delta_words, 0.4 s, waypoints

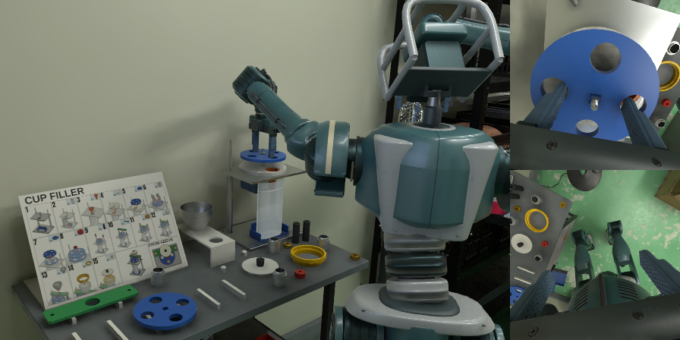R 454 191 1341, 0 100 0, 98 0 -19, 110. L 40 406 1653, -1 100 -1, 64 0 -77, 72. Base. Camera 705, 1 27 96, 100 -3 0

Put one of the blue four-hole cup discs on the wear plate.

R right 0 L down 28 tipaway 0 close 10 B500500500
